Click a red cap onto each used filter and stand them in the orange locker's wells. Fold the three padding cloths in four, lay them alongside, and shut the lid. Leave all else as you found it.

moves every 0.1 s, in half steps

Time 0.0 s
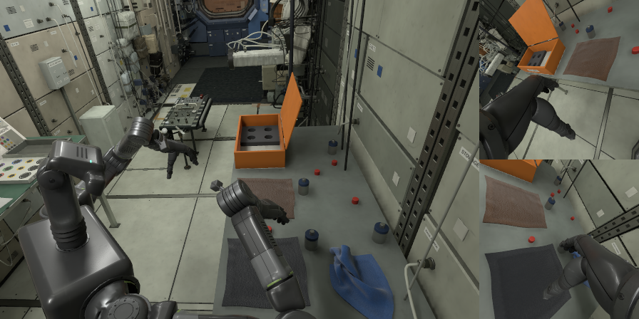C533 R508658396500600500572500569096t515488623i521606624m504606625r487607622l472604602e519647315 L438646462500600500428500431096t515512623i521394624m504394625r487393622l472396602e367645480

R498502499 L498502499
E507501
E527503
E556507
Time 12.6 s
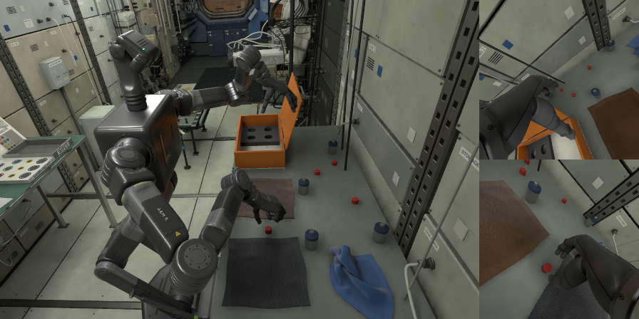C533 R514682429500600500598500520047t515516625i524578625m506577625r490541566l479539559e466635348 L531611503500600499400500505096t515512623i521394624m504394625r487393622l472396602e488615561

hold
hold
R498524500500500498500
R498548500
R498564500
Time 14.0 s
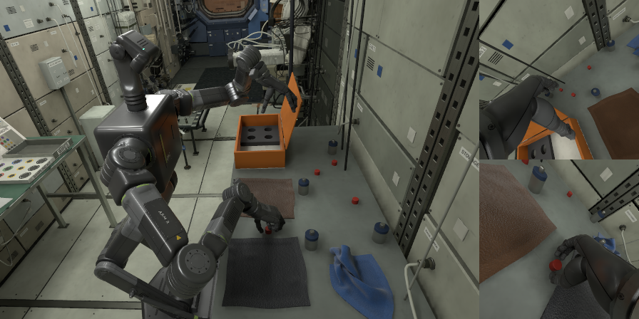C533 R514694429500600500598500520036t515521625i524572625m506572625r490541566l479539559e464640349 L531611503500600499400500505096t515512623i521394624m504394625r487393622l472396602e488615561

Rt500504500i500495500m500495500
Rt500504500i500495500m500495500
Rt500505500i500495500m500495500
Rt500505500i500495500m500495500
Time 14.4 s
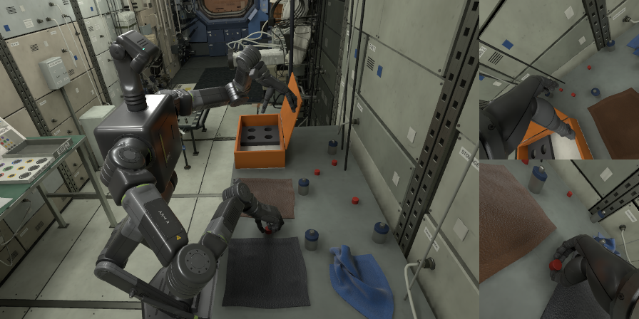C533 R514694429500600500598500520024t515527625i524566625m506566625r490541566l479539559e464640349 L531611503500600499400500505096t515512623i521394624m504394625r487393622l472396602e488615561

Rt500505500i500495500m500495500
Rt500505500i500495500m500495500
Rt499500500i500499500m500497500
Rt501513496i499494498m500495497r500500499l500500499
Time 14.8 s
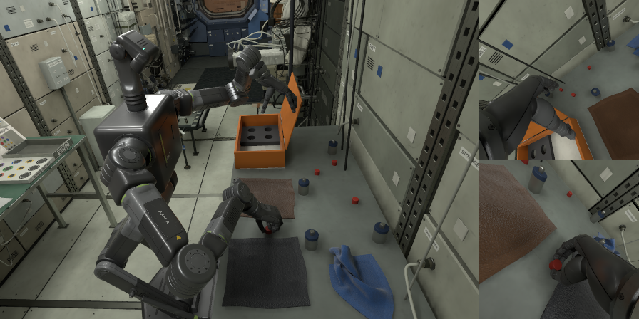C533 R514694429500600500598500520020t515528625i524563626m506562626r490541566l479539559e464640349 L531611503500600499400500505096t515512623i521394624m504394625r487393622l472396602e488615561

Rt502527490i498488495m500489494r500500497l500500497
Rt503528489i498488495m499489494
Rt502524491i498488496m499490496r500500497
R498502500r500500497l501501498
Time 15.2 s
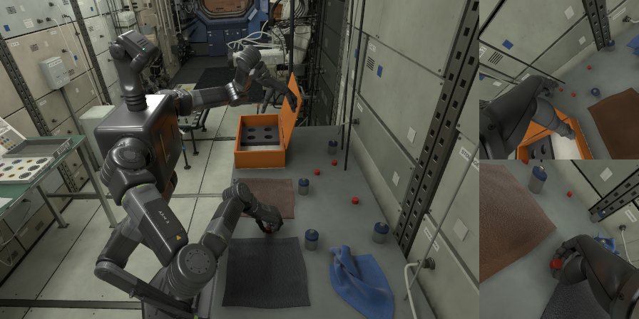C533 R514694429500600500598500520016t515532624i524563625m505561625r490541563l479539556e464640349 L531611503500600499400500505096t515512623i521394624m504394625r487393622l472396602e488615561

Rt502522492l501501498
Rr500500497l500501498
hold
R498500500r500500497l500500498
R500488500
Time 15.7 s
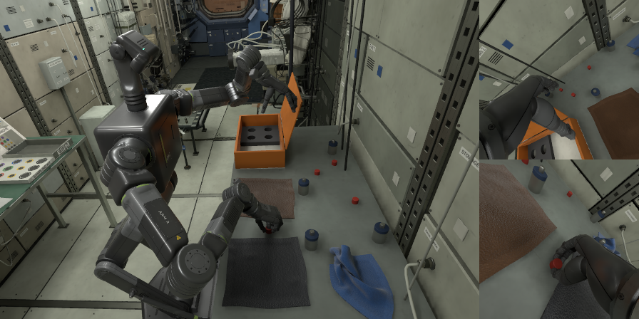C533 R514694429500600500598500520016t515532624i524563625m505561625r490541559l479540553e464640349 L531611503500600499400500505096t515512623i521394624m504394625r487393622l472396602e488615561

R500472500r500501498l500501498
R502452498
R504438496
R514426491r499501499l500501499
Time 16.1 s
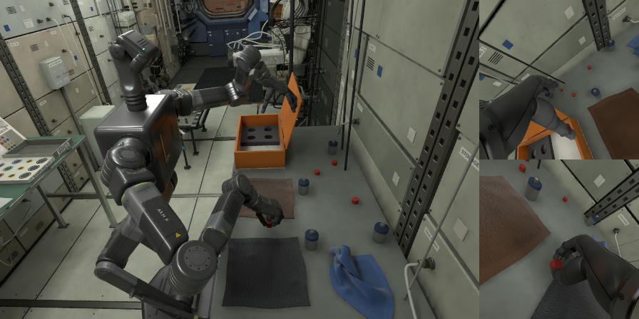C533 R515684428501600500598499520016t515532624i524563625m505561625r491541557l478541552e466636348 L531611503500600499400500505096t515512623i521394624m504394625r487393622l472396602e488615561

R523424487
R539430480
R553442472
R564452465
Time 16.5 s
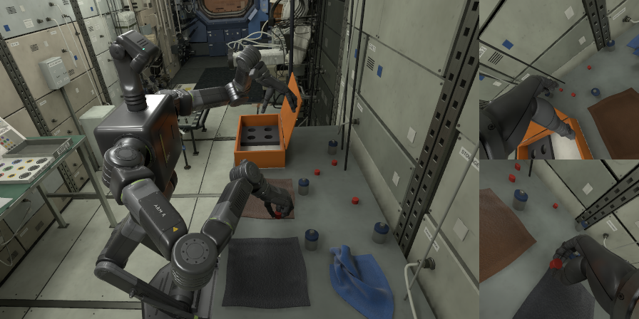C533 R524671424500600500598500520016t515532624i524563625m505561625r490542557l478542551e468629346 L531611503500600499400500505096t515512623i521394624m504394625r487393622l472396602e488615561

R568462463
R572474463
R574486463t502523491i498486495m500489495r500501499
R572496463t502522492i498487495
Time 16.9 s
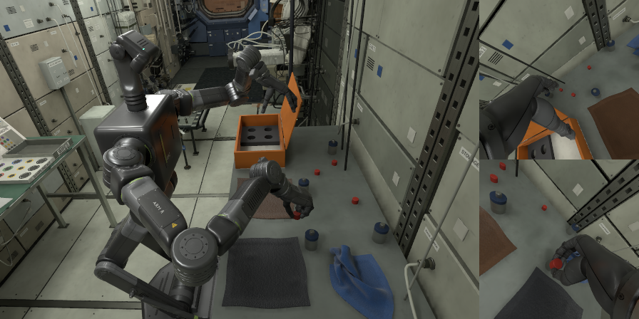C533 R539666417500600500598500520016t515532624i524563625m506561625r490543556l478542551e470624346 L531611503500600499400500505096t515512623i521394624m504394625r487393622l472396602e488615561

R563504467t502525490i497485494m500488494
R549508474t503528488i497484494m500487494
R535506480t503531486i497482493m500485493
R518504489t503528488i498484494m500487494
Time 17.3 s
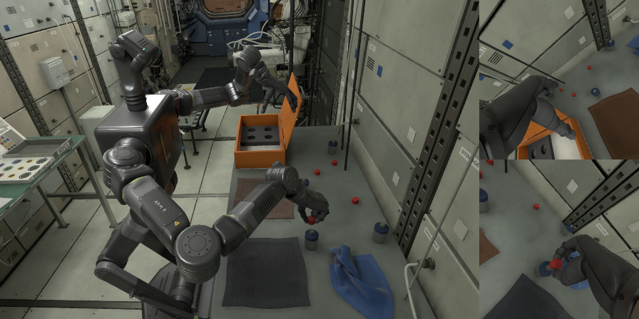C533 R548667412500600500598500520015t515532624i524563625m507561625r490543556l478542551e471623347 L531611503500600499400500505096t515512623i521394624m504394625r487393622l472396602e488615561

Rt502521492i498487496m499490496
R498502500
Rt502522492
hold
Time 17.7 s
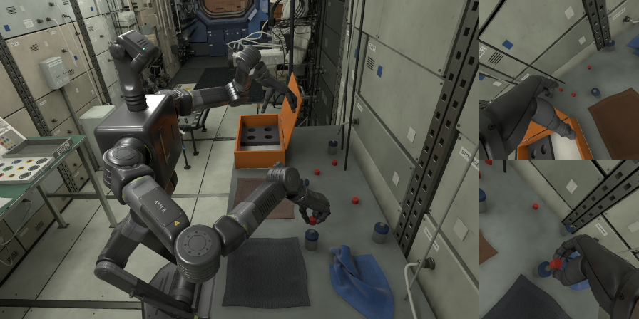C533 R548667411500600500598500520016t515532624i524563625m506561625r490543556l478542551e471623347 L531611503500600499400500505096t515512623i521394624m504394625r487393622l472396602e488615561

hold
hold
R496502500
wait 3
R498516500
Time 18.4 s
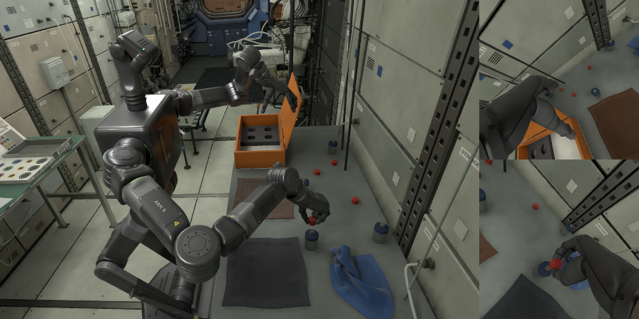C533 R548667411500600500598500520016t515532624i524563625m506561625r490543556l478542551e471624347 L531611503500600499400500505096t515512623i521394624m504394625r487393622l472396602e488615561

R498528498
R498536496
R500534496502502500500
R500524498
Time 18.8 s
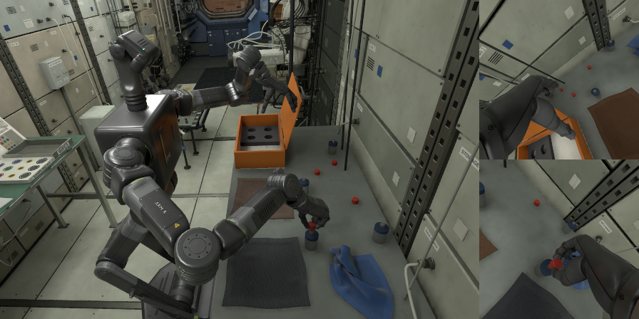C533 R548673411500600500598500520016t515532624i524563625m506561625r490543556l478542551e470626347 L531611503500600499400500505096t515512623i521394624m504394625r487393622l472396602e488615561

R498510500500500500500
hold
hold
hold
Rt503527489i497483493m500488494
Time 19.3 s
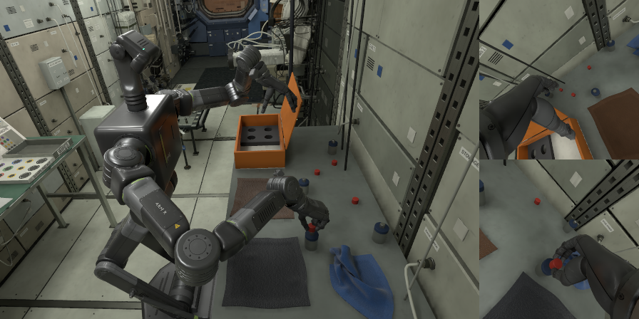C533 R548674411500600500598500520016t515532624i524563625m506561625r490543556l478542551e470626347 L531611503500600499400500505096t515512623i521394624m504394625r487393622l472396602e488615561

R500504500t503528488m500487494
R500506500t503530488i496481493m500485494
R498508500m499486494
R498508500
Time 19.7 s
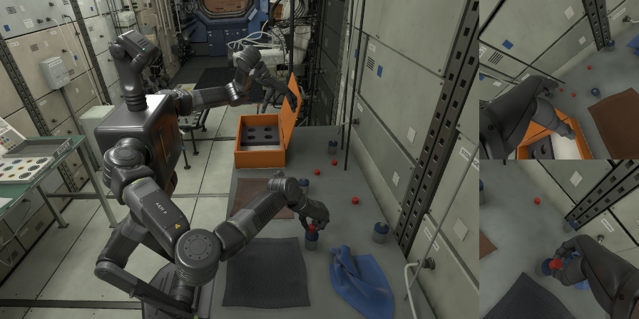C533 R548675411500600500598500520015t515531624i523562625m507561625r490543556l478542551e470627347 L531611503500600499400500505096t515512623i521394624m504394625r487393622l472396602e488615561

R498508500
R498508500
R498508500
R498508500
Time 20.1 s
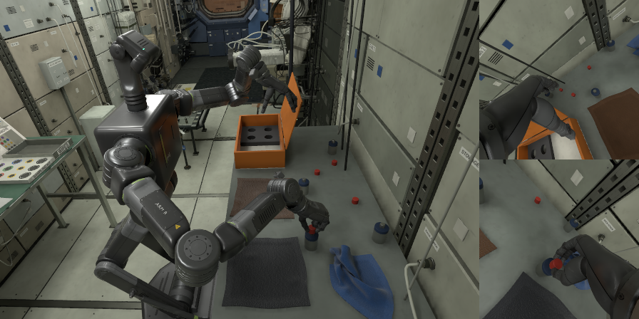C533 R548676411500600500598500519015t515531624i523562625m505560625r490543556l478542551e470627348 L531611503500600499400500505096t515512623i521394624m504394625r487393622l472396602e488615561

R498508500
R498506500
R498506500
R498508500
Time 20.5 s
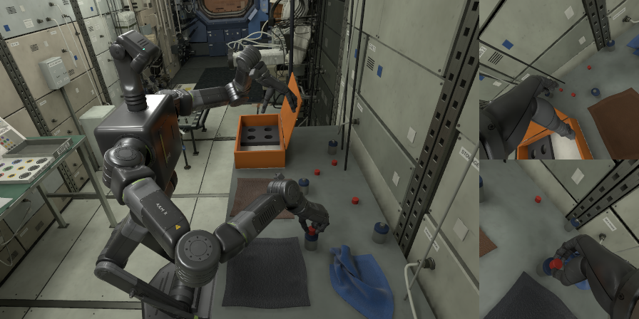C533 R548678411500600500598500520015t515532624i523562625m505560625r490543556l478542551e470628348 L531611503500600499400500505096t515512623i521394624m504394625r487393622l472396602e488615561

R498508500
R498508500
R498506500
R498508500
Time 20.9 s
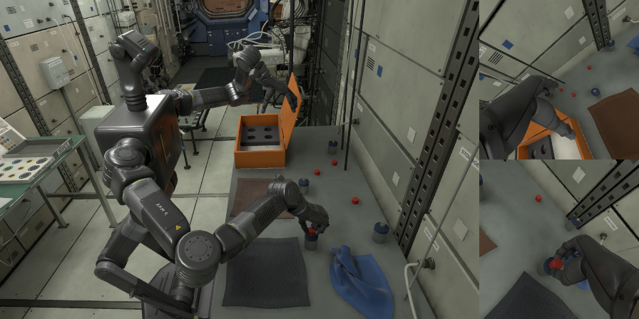C533 R548679411500600500598500520015t515532624i523562625m505560625r490543556l478542551e470628348 L531611503500600499400500505096t515512623i521394624m504394625r487393622l472396602e488615561

R498508500
R496510500
R496510500t504534485i498479492m500485493
R496512500t505538481i497477490m500483491
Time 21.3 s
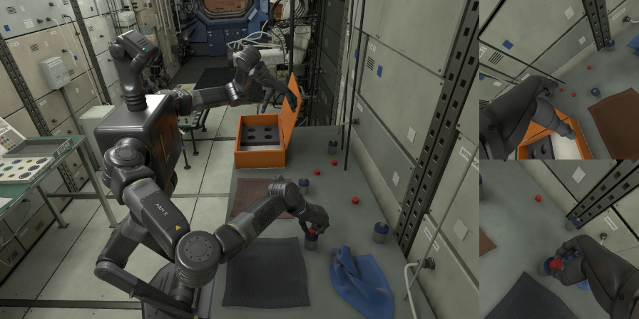C533 R548679411501600500598499519015t515532624i524562625m506560625r490543556l478542551e470629348 L531611503500600499400500505096t515512623i521394624m504394625r487393622l472396602e488615561

Rt505542478i496476489m499481490
R496500500
Rt506541478
Ri499473488m505486493
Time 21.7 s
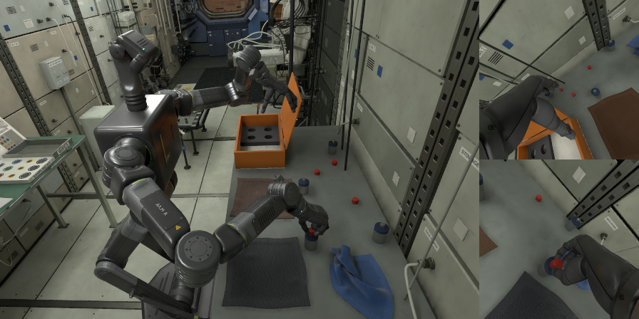C533 R548679411500600500598500520012t515533623i521564625m500556623r490543556l478542551e470628348 L531611503500600499400500505096t515512623i521394624m504394625r487393622l472396602e488615561

hold
R498502500
Rt500538479i499471487m500486492
Rt495532484i499474489m499492495
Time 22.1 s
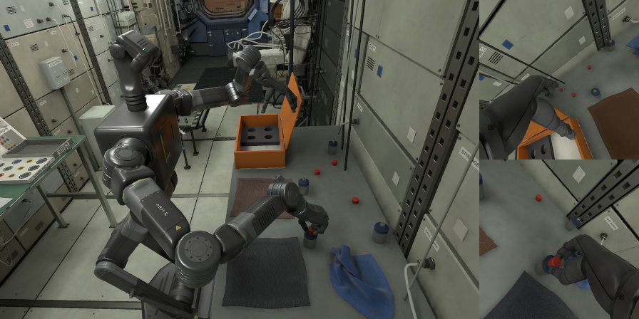C533 R548679411500600500598500520011t522534623i521565626m506555623r490543556l478542551e470628348 L531611503500600499400500505096t515512623i521394624m504394625r487393622l472396602e488615561

Rt492527488i500477491m499495497
Rt491524490i502480493m500497498
Rt490520492i504482494m501499500
Rt494518494i498483494m501497499
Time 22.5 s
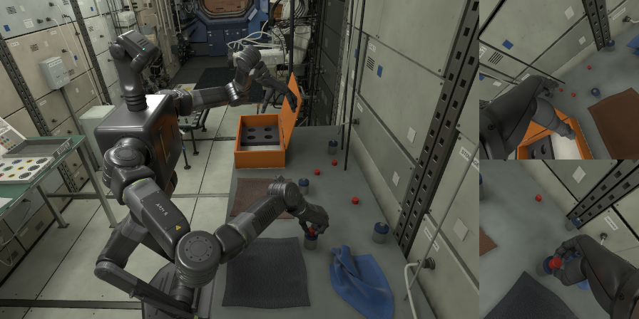C533 R548679411500600500598500519013t511534623i525563625m505559625r490543556l478542551e470628348 L531611503500600499400500505096t515512623i521394624m504394625r487393622l472396602e488615561

Rt501515496i496485495m501494498
Rt505514497i497487496
Rt507514496i497489496m500495498
hold
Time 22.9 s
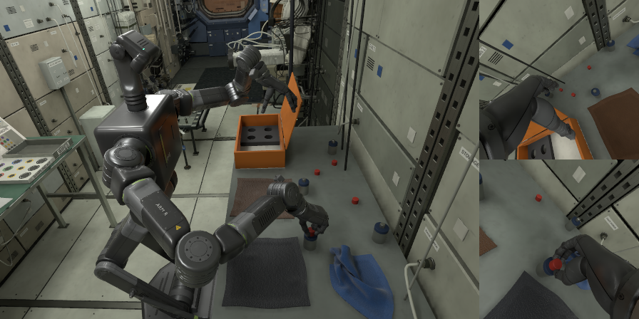C533 R548679411500600500598500519013t509532624i525561625m506559625r490543556l478542551e470628348 L531611503500600499400500505096t515512623i521394624m504394625r487393622l472396602e488615561

Rt507514496m500496499
Rm500497499
hold
hold
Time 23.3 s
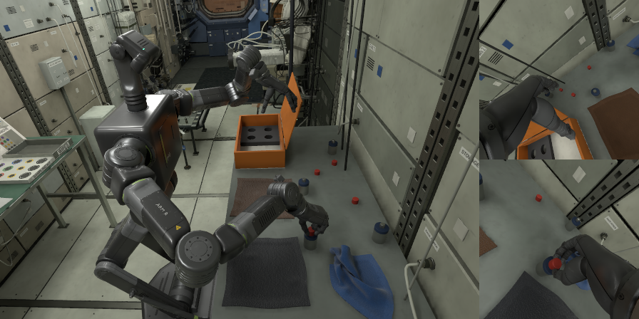C533 R548679411500600500598500520014t513532624i524563625m506559625r490543556l478542551e470628348 L531611503500600499400500505096t515512623i521394624m504394625r487393622l472396602e488615561

Rt503513496
R498500500m500498499
R496490500t504513496
R496478500
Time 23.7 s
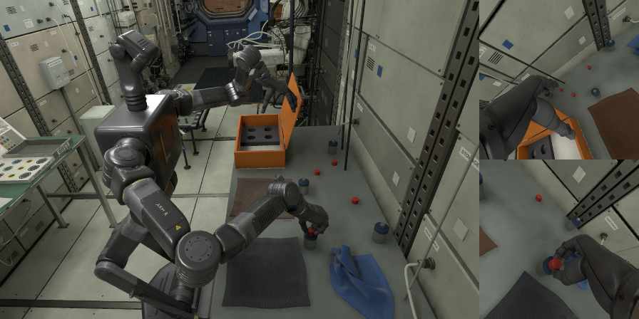C533 R548679411500600500598500520014t513532624i524563625m506558624r490543556l478542551e470628348 L531611503500600499400500505096t515512623i521394624m504394625r487393622l472396602e488615561

R498462500
R496452502
R492440502
R490434502t503516495i497486495
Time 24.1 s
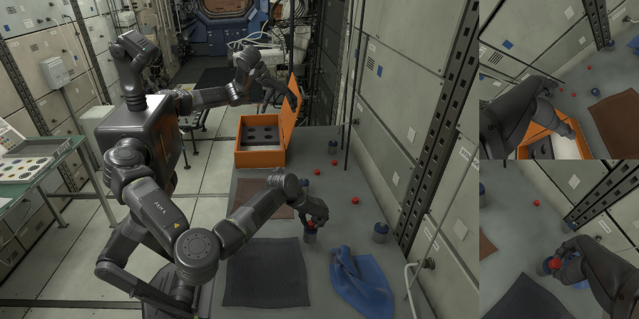C533 R547670411500600500598500520014t514531624i524563625m506558624r490543556l478542551e470625347 L531611503500600499400500505096t515512623i521394624m504394625r487393622l472396602e488615561

R486432501t504518494i497485495m500498499
R482436503t504520493i497484494m500497498
R476438505
R470440507m501497499
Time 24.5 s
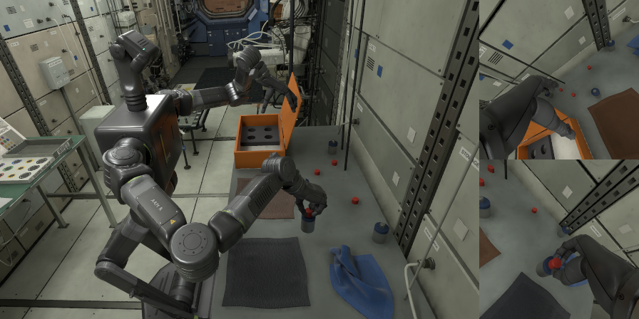C533 R544657411500600500598500519014t515532624i524563625m506558624r490543556l478542551e470619345 L531611503500600499400500505096t515512623i521394624m504394625r487393622l472396602e488615561

R462444510
R458448510
R460452510
R464458510
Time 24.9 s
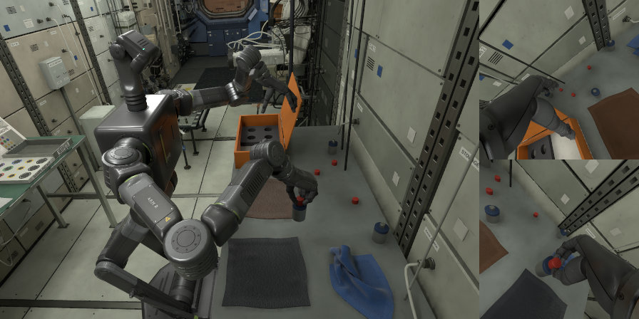C533 R537646413500600500598500519014t515532624i524564625m506558624r490543556l478542551e469615343 L531611503500600499400500505096t515512623i521394624m504394625r487393622l472396602e488615561

R470466509
R478476507
R488488503
R494496500
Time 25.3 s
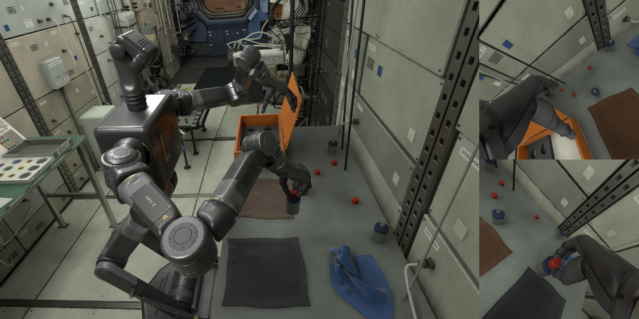C533 R533641414500600500598500519014t515532624i524564625m506558624r490543556l478542551e469612343 L531611503500600499400500505096t515512623i521394624m504394625r487393622l472396602e488615561

R496500500
hold
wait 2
Li501500500r500508501l500501501
Li502500500m501500500r500538496l502520507
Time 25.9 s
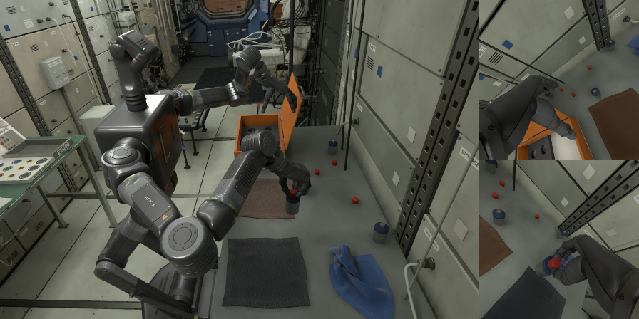C533 R533641414500600500598500519014t515532624i524564625m506558624r490543556l478542551e469612343 L531611503500600499400500505096t515512623i522395624m504394625r487399622l472397603e488615561

Li502500500m502500500r502563471l505552498
Lr502553450l507562471
Lr502526452l505541452
Lr501505473l502514462
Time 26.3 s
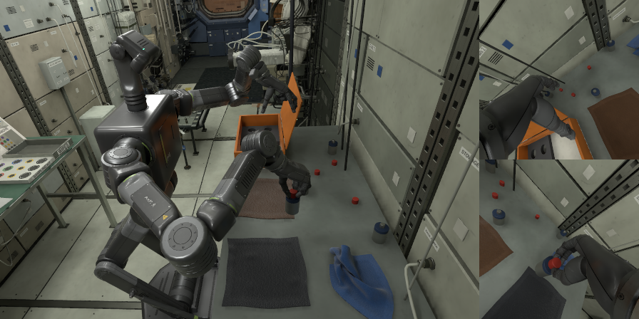C533 R533641414500600500598500520014t515532624i524564625m506558624r490543556l478542551e469612343 L531611503500600499400500505096t515512623i523394624m506394625r489460572l479462570e488615561

Ll500500483
hold
Lr500500498l500499497 B504498499
Ll501500499 B515493498
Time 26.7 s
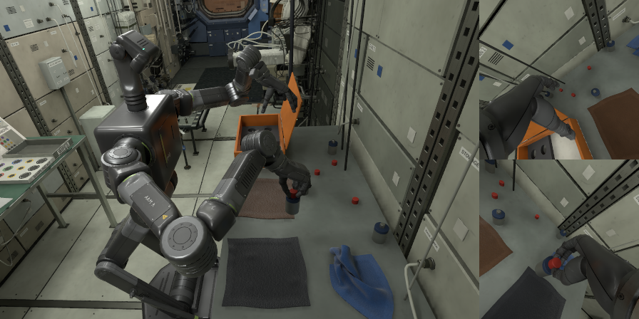C533 R533640414500600500598500519014t515532624i524564625m506558624r490543556l478542551e470612343 L531611502500600499400500505096t515512623i523394624m506394625r490460566l478461560e489615561

Ll501500499 B528487496
B536483495
Rt503519494i497482494m500498500 B537483495
B530486496
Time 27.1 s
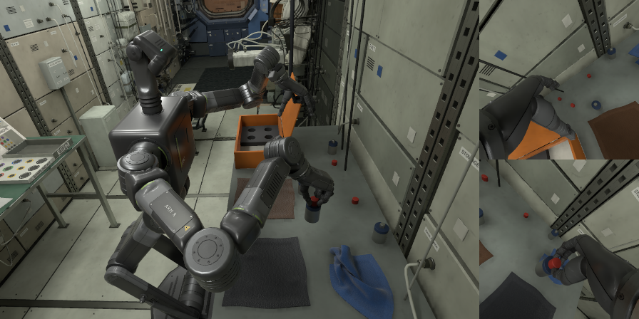C533 R549642404499600500598501518014t515532624i524564626m506558625r490543556l478542551e482612335 L548612492499600500400499507096t515512623i523394624m506394625r490460566l479461560e503615553

B515493497
hold
hold
hold
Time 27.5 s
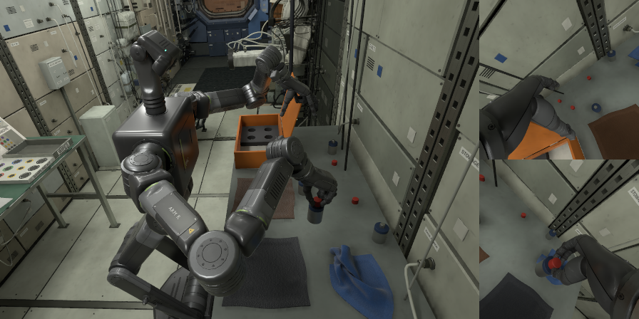C533 R548640403501600500598499518014t515532624i524564626m506558625r490543556l478542551e485612332 L547610492501600499400501507096t515512623i523394624m506394625r490460566l479461560e507614551

hold
hold
hold
hold
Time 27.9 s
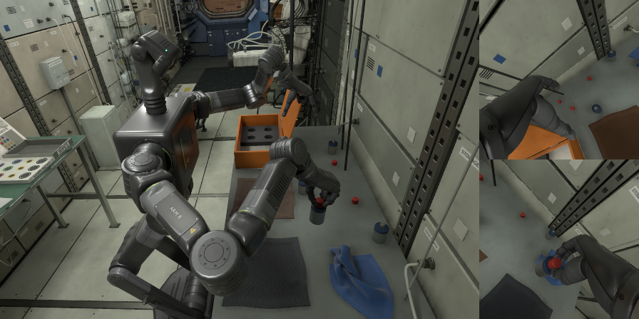C533 R550641402500600500598500518014t515532624i524564626m506558625r490543556l478542551e485612333 L550611491500600500400500507096t515512623i523394624m506394625r490460566l479461560e508614550

hold
hold
hold
hold
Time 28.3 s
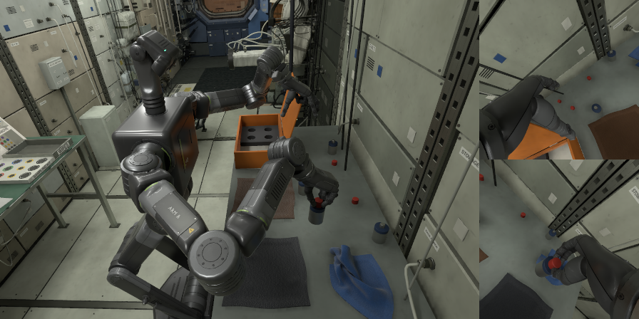C533 R549641403500600500598500518014t515532624i524564626m506558625r490543556l478542551e485612333 L549611491500600499400500507096t515512623i523394624m506394625r490460566l479461560e507615550

hold
hold
hold
L508508493500502500500t500498501i500505501m500502500e500490502
L523516484500504500500t500493501i500511501m500508500e500484504
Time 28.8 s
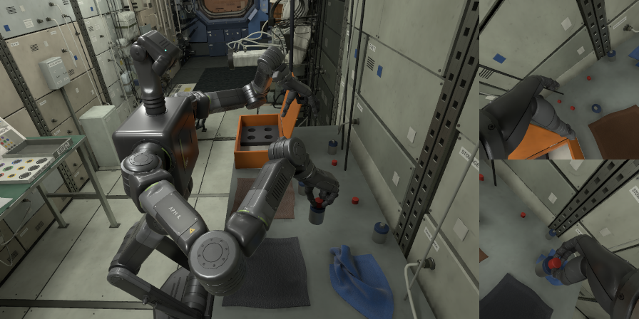C533 R549641403500600500598500518014t515532624i524564626m506558625r490543556l478542551e485612333 L550612491500600499400500507096t515512623i523396625m506394625r490460566l479461560e507614551

L540526475500506500500t500489501i501514501m500512500e500478504
L554534468500508500500t500487501i501512500m500512500e502474502
L564540462500510498500t500488500i500511500m500512500e507480491
L571546457500512498500t500488500i500511500m500512500
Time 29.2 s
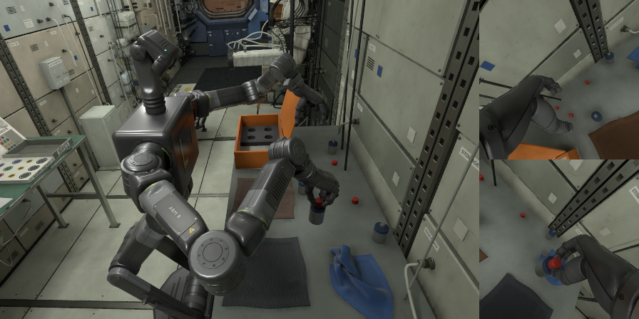C533 R549641403500600500598500518014t515532624i524564626m506558625r490543556l478542551e485612333 L560618485499600500401499513072t515497625i524412625m506409625r490460566l479461560e508610550

L573548453500512498500t500488500i500510500m500512500
L575548453500512500500t500495500i500504500m500505500
L573550455500514498500t500496500i500503500m500505500
L573552455500514498500t500497500m500503500
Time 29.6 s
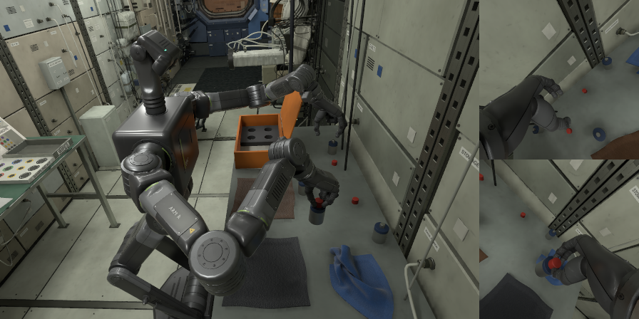C533 R550641403500600500598500518014t515532624i524564626m506558625r490543556l478542551e485612333 L575627476499600500402499521053t515488625i524421626m506419625r490460566l479461560e513613541

L570558459500512498500
L566564464500510498500t500493499i500504499m500504499l500499499
L560574468t500499500i500500499m500501500l500499500
L556580472498506498500i500499500
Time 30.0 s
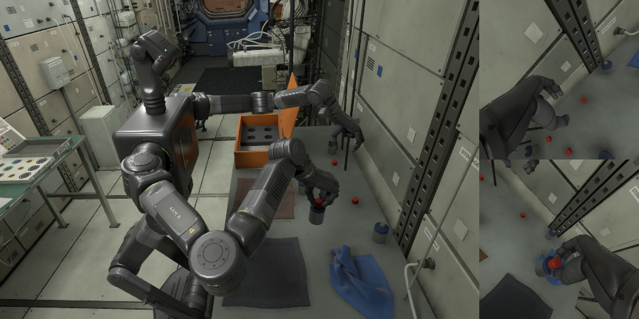C533 R549641403500600500598500518014t515532624i524564626m506558625r490543556l478542551e485612333 L588639468499600501404499528044t515482624i524424625m506423625r490460566l479461559e516617531

L551586477t500502500
L545588481500504498500
L541592483500504498500
L535594486500506498500
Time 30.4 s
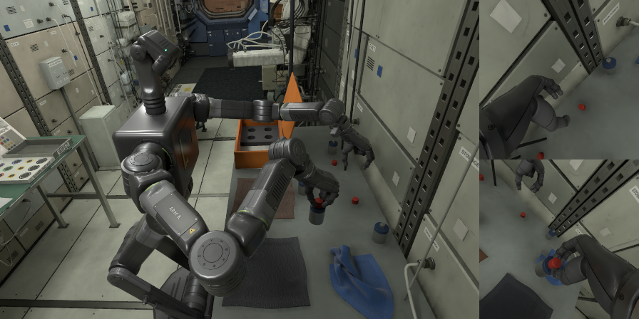C533 R549641403500600500598500518014t515532624i524564626m506558625r490543556l478542551e485612333 L598655464499600500405499531047t515484624i524422625m506423625r490460566l479460560e517623523

L527600490
L520598493
L508594495
L502586498
